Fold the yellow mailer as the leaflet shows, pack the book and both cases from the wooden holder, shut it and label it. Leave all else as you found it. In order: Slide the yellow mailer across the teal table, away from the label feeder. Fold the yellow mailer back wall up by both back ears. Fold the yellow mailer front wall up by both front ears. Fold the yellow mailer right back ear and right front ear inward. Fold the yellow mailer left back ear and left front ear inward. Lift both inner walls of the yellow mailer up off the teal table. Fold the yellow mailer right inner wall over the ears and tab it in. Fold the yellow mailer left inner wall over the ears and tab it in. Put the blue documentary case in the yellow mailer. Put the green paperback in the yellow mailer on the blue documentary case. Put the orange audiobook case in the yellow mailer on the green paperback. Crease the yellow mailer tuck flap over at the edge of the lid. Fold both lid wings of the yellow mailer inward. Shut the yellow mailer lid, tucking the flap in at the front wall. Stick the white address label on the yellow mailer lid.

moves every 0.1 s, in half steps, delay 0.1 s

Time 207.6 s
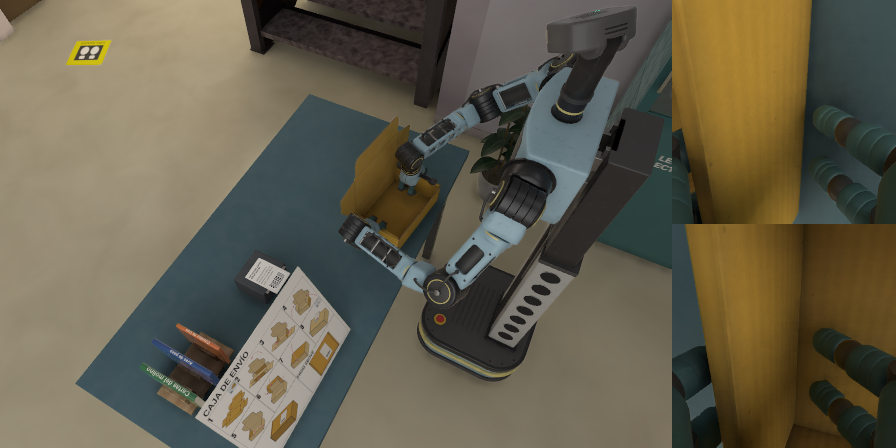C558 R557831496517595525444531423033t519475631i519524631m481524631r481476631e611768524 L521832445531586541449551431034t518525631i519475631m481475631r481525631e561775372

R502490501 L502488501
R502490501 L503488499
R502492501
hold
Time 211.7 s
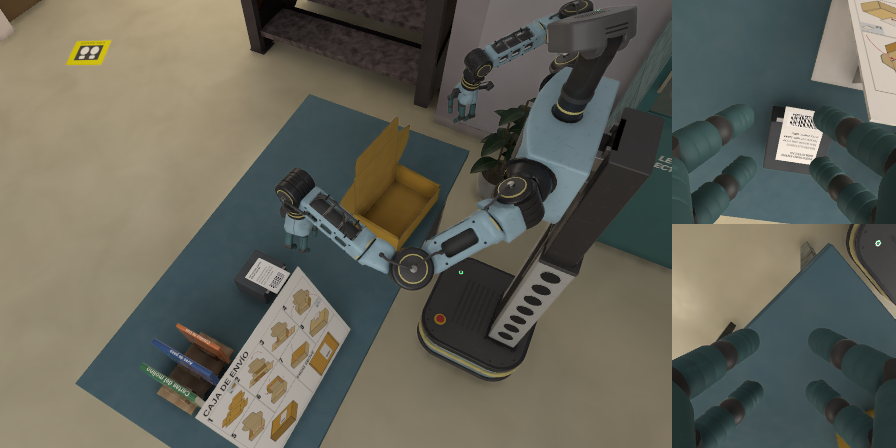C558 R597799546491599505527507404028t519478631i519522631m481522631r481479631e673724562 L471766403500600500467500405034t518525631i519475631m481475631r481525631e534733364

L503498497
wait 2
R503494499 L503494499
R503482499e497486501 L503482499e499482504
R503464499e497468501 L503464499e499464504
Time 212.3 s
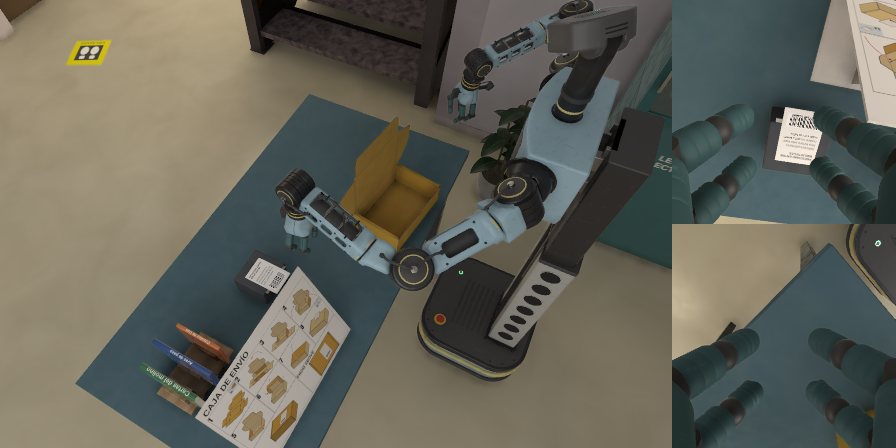C558 R597799546491599505527507404028t519478631i519522631m481522631r481479631e673724562 L472765403500600500467500405034t518525631i519475631m481475631r481525631e534733364

R503450499e497454501 L503450499e499448504
R503448499e496450500 L503448499e499446504
R502458501e496460500 L503458499e497456503
hold
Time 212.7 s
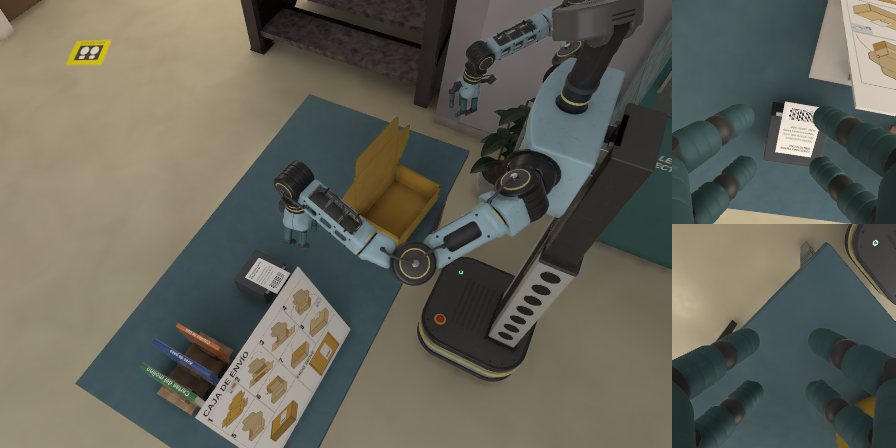C558 R597791546491599505527507404028t519478631i519522631m481522631r481479631e673716562 L472757403500600500467500405034t518525631i519475631m481475631r481525631e534725364

hold
hold
hold
hold
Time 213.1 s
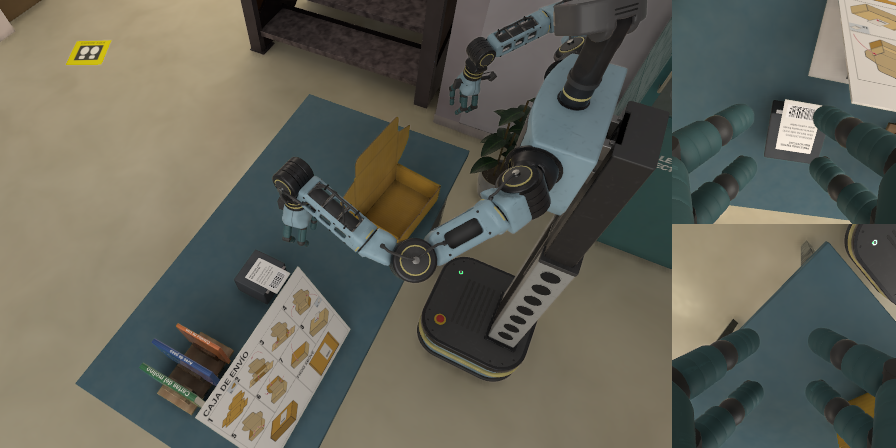C558 R597790546491599505527507404028t519478631i519522631m481522631r481479631e673715562 L471756403500600500467500405034t518525631i519475631m481475631r481525631e534724363

L503496499500500500500 B500501500
B501505499
L503498499 B501512498
R500498496 B502520496
B503528494
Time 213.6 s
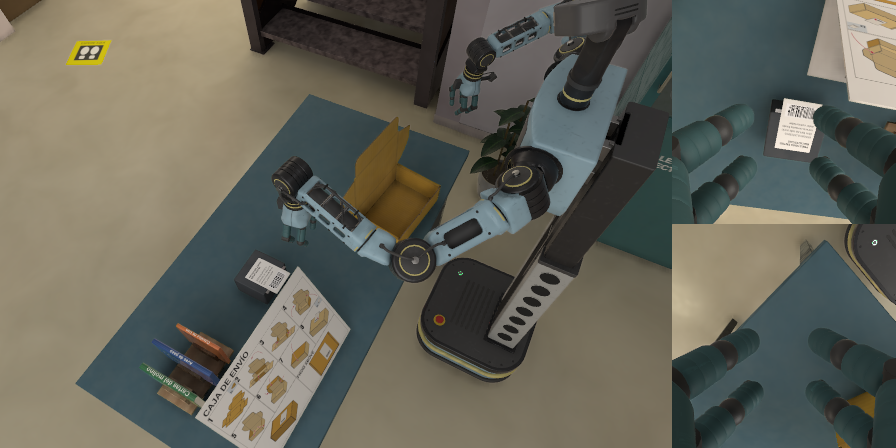C558 R596790544490599505527507404028t519478631i519522631m481522631r481479631e672715558 L470756402500600499467499406034t518525631i519475631m481475631r481525631e531724361

B505536493
B505543492
B506549491
B506554489
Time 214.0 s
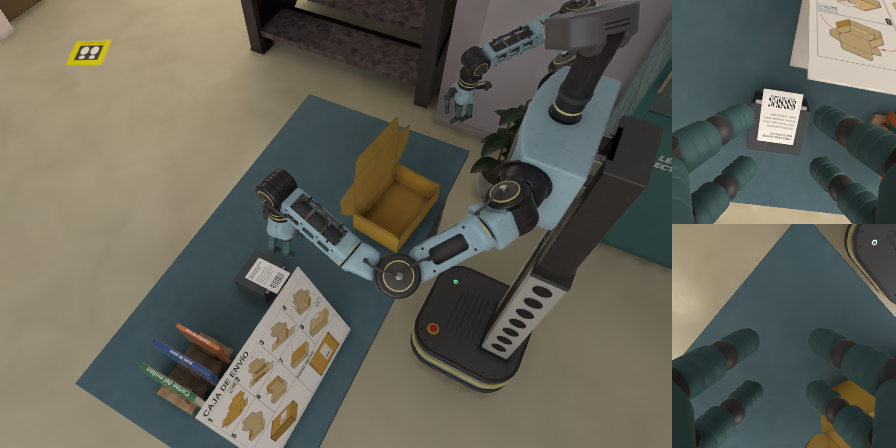C558 R588790532491599505525507403028t519478631i519522631m481522631r481479631e664715544 L460756392500600500465500406034t518525631i519475631m481475631r481525631e519724349

B507558488
B508562487
B508565487
B508567487
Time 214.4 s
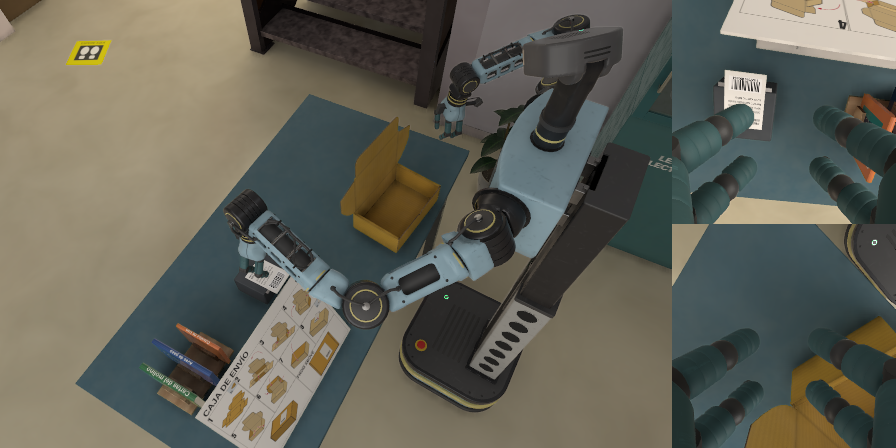C558 R577790513491599505521507403028t519478631i519522631m481522631r481479631e653715522 L444756378500600500462500408034t518525631i519475631m481475631r481525631e500724333

B508568487
B509569487
B509568486
B509566487
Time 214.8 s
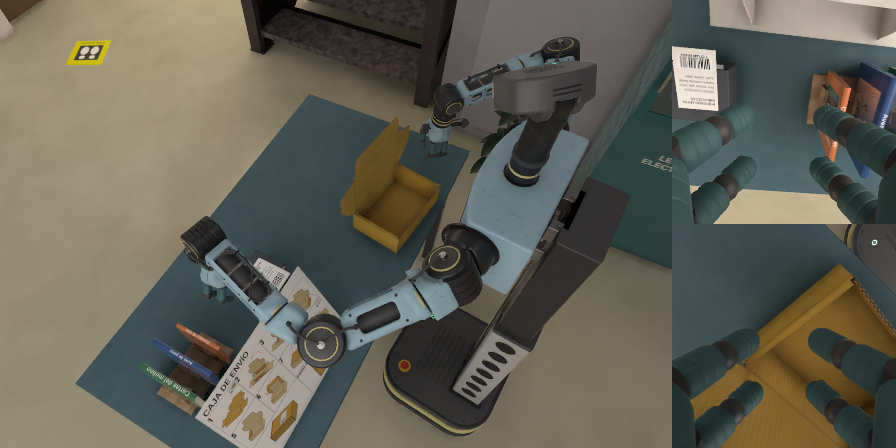C558 R565790495491599506518507402028t519478631i519522631m481522631r481479631e642715504 L427756364500600500459500409034t518525631i519475631m481475631r481525631e485724319

B508563487
B507559488
B506554489
B506549491
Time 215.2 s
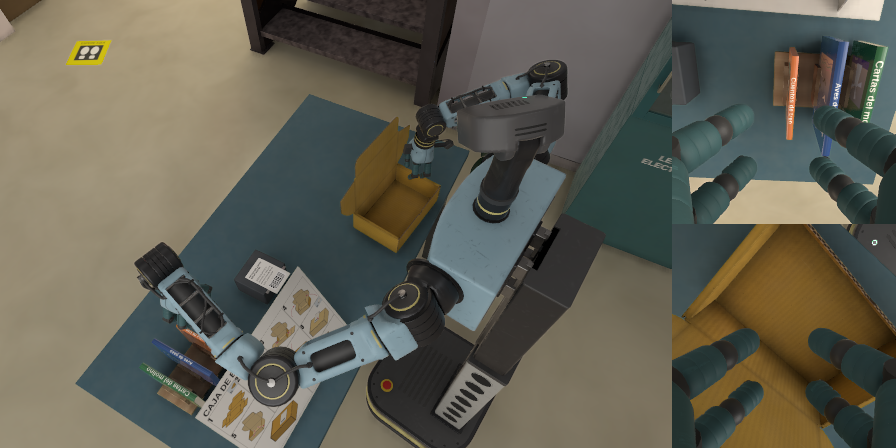C558 R549790474491599506514507401028t519478631i519522631m481522631r481479631e626715478 L406756349500600500455500411034t518525631i519475631m481475631r481525631e460724301

B505543492
B505537492
B504530494
B503522496
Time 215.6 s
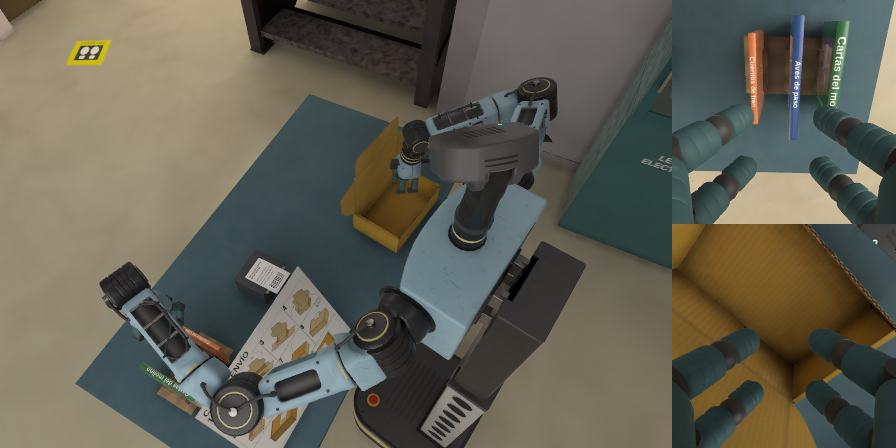C558 R540790462492599506511507401028t519478631i519522631m481522631r481479631e618715465 L394756340500600500453500412034t518525631i519475631m481475631r481525631e448724292

B501514497
hold
hold
hold
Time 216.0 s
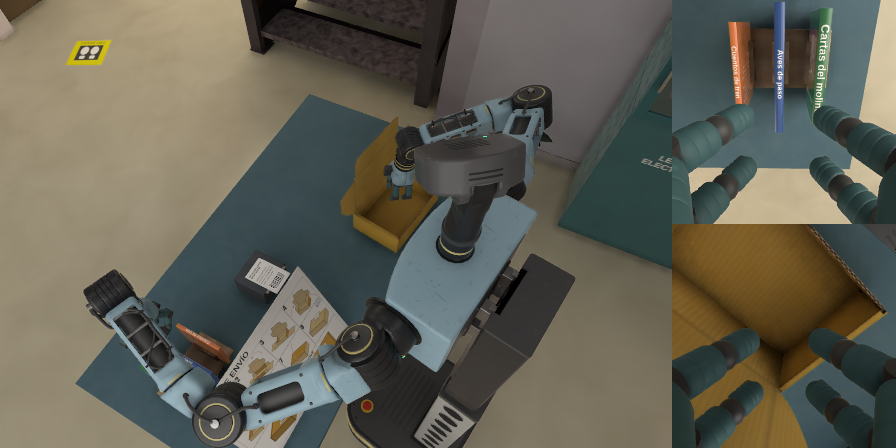C558 R537790458492599507511507401028t519478631i519522631m481522631r481479631e616715462 L390756338500600500452500412034t518525631i519475631m481475631r481525631e445724289

hold
hold
hold
hold
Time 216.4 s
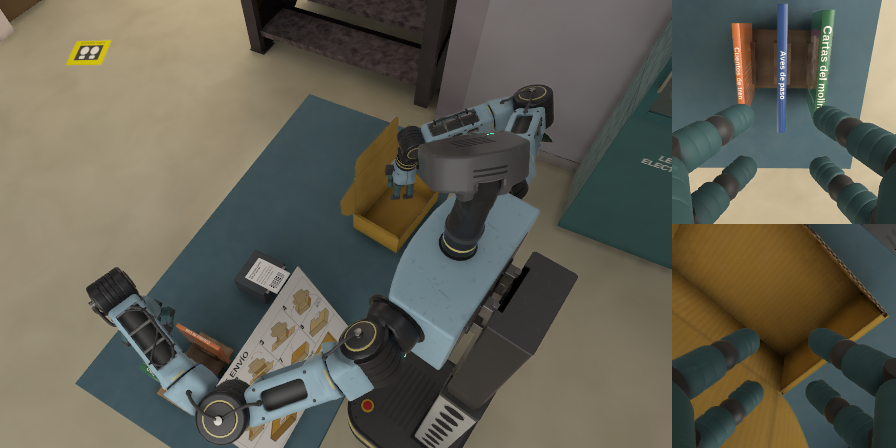C558 R538790459491599506511507401028t519478631i519522631m481522631r481479631e616715462 L390756339500600500452500412034t518525631i519475631m481475631r481525631e445724290

hold
hold
L504522501
L504548501
